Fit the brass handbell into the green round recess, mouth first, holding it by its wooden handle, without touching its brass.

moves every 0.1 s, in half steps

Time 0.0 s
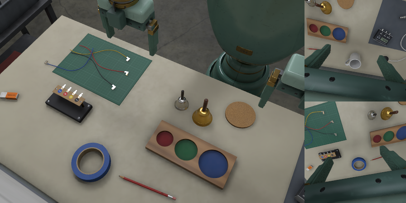C559 R483617362500600500587500450110e468581430 L564615309501600500586500450110e630579330

R502498501500500500460 L502498501
R510506500499498502460
R526516500497496500464
R544530500494492501500
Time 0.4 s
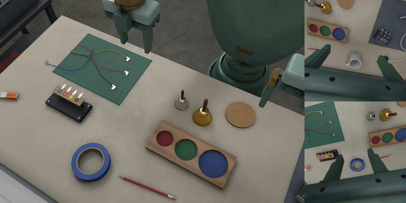C559 R487620361500600498588499452056e468582430 L564614309501600500587500450110e630579330

R558540498493490502500
R568548499493488502500
R577554498493486502500
R579558497493488502500
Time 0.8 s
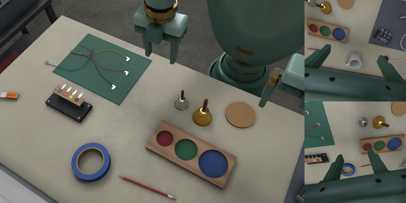C559 R503632361497600493592500460056e467586427 L564614309501600500587500450110e630579330

R579558497493488502500
R578560499492488501500
R577562498492486501500
R574564498492486501500e514540457
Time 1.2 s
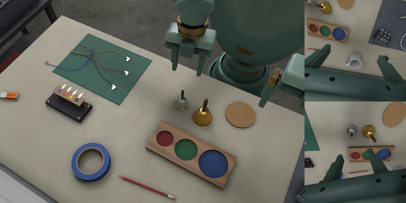C559 R520645360496599487595499470056e470592419 L564614309501600500587499450110e630579330

R574566498492488504500
R564564498493490502500
R551554498492490501500
R534542499494490501500
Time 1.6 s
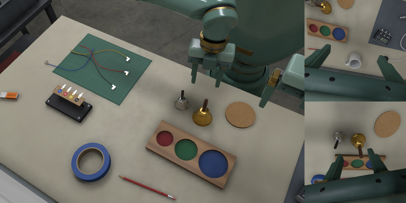C559 R533659359496598481597500477056e474600409 L564614309501600500587500450110e630579330

R520532501496492502500
R513518500497496500500
R504506501
hold
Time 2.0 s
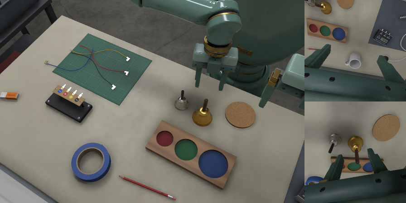C559 R535662359496598480598500480056e475603407 L564614309501600500587500450110e630579330

hold
R501500498
R499506489
R495516478
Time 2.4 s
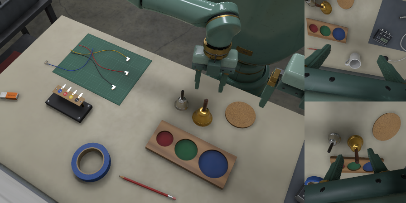C559 R534664357496598480598500480056e476604407 L564614309501600500587500450110e630579330

R492528468
R492536462
R492538468
R493536477
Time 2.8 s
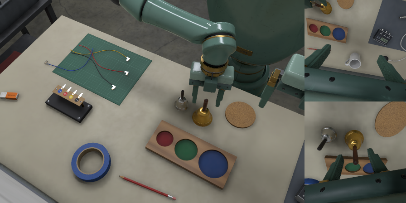C559 R532672350496598480598500480056e477610404 L564615309501600500587500450110e630579330

R497526487
R499516494
hold
hold
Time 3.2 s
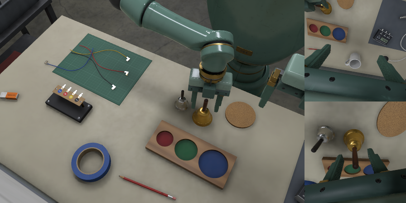C559 R532675349496598480598500480056e478613403 L564614309501600500587500450110e630579330

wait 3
R502498501
hold
hold
R502498501500500500460
R500498500500500500460
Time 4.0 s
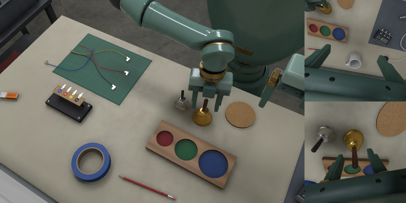C559 R532675349496598480598500480039e478613403 L564614309501600500587500450110e630579330

R500500500500500500460
R500500503500500500476
hold
hold
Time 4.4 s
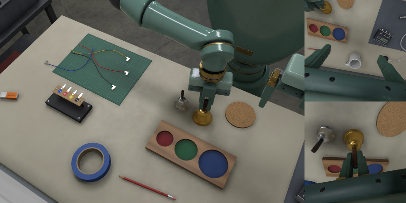C559 R532675349496598480598500480011e478613403 L564614309501600500587500450110e630579330

R500496500
R500486500e497500503
R500472497
R498460493
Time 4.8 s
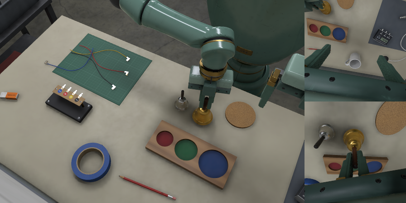C559 R532671348496598480598500480011e478612404 L564614309501600500587500450110e630579330

R493450484
R481450466
R473460450
R473478447
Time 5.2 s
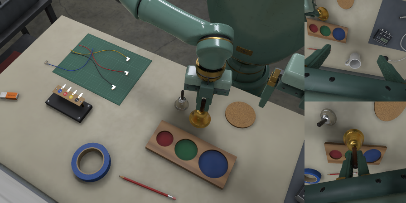C559 R528662340496598480598500480011e479607403 L564614309501600500587500450110e630579330

R475494451
R482504465
R486506479
R493504489
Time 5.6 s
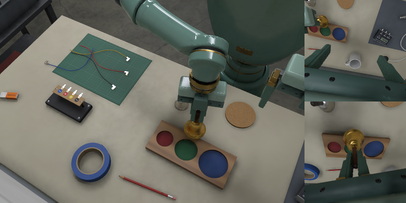C559 R524663333496598480598500480011e481609400 L564614309501600500587500450110e630579330

hold
hold
hold
R494502488
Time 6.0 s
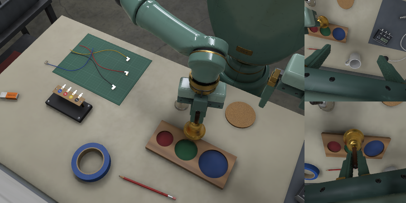C559 R524663332496598480598500480011e482609400 L564614309501600500587500450110e630579330

R486506473
R480512461
R477516455
R481518464
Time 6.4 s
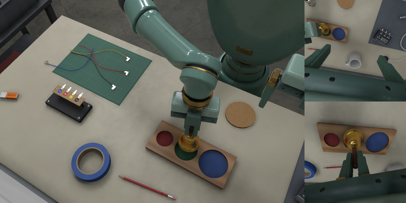C559 R519666323496598481598500480011e485613397 L564615309501600500587500450110e630579330

R486518476
R491514485
R496508492
hold
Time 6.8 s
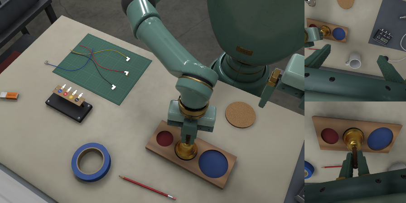C559 R517669320496598480598500480011e487615396 L564614309501600500587500450110e630579330

hold
R500498503
hold
hold
R502500501
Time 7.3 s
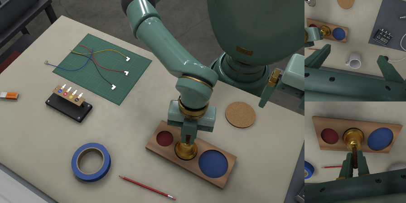C559 R517669320496598480598500480011e487615396 L564614309501600500587500450110e630579330

R500502500
R499506502
R500508503
R502508501
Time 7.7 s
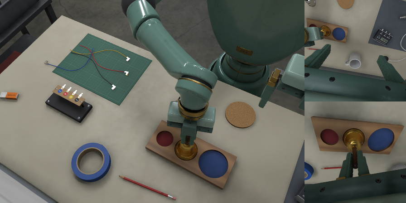C559 R517671320496598480598500480011e487616396 L564615309501600500587500450110e630579330

R502506501
R502506501
R499506502
R499504502
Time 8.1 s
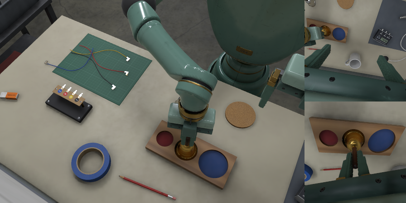C559 R517673320496598480598500480011e487617396 L564614309501600500587500450110e630579330

R502498501
R500498500
hold
hold
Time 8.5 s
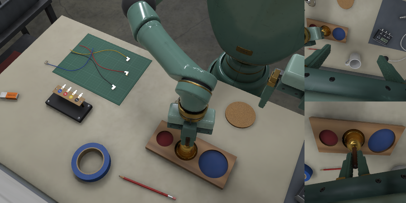C559 R517673320496598480598500480011e487617396 L564615309501600500587500450110e630579330

hold
hold
R500498503500500500540
R500498503500500500540
R502498501500500500533
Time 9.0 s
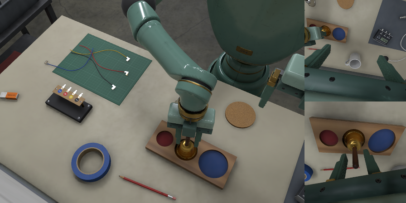C559 R517673320496598480598500480051e487617396 L564614309501600500587500450110e630579330

R500500500
R500498500
R502488504
R502476507
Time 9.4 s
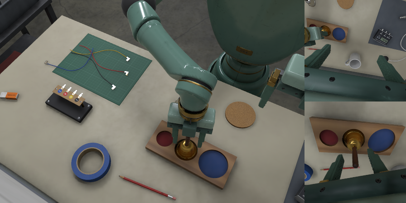C559 R517672320496598480598500480056e487617396 L564615309501600500587500450110e630579330

R503462513
R503452518
R504442527
R506436533
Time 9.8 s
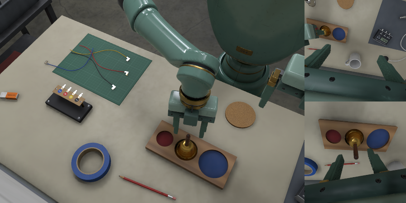C559 R518662324496598480598500480056e484611398 L564615309501600500587500450110e630579330

R506442533
R506452531
R505464525
R505476519
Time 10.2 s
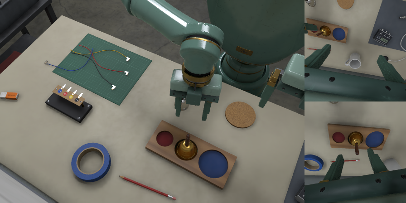C559 R519651331496598479598500480056e481603401 L564614309501600500587500450110e630579330

R504488511
hold
hold
hold
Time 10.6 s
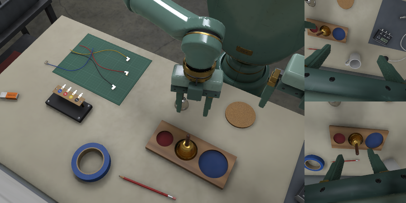C559 R520650332496598480598500480056e481602402 L564615309501600500587500450110e630579330

hold
hold
hold
hold
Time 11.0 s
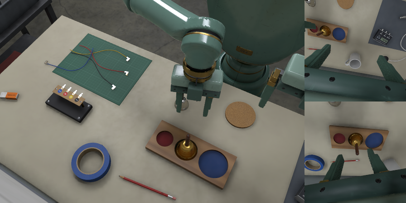C559 R520650332496598480598500480056e481602402 L564614309501600500587500450110e630579330

hold
hold
hold
hold
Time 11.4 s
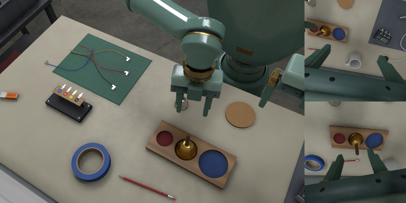C559 R520650332496598480598500480056e481602402 L564614309501600500587500450110e630579330

done
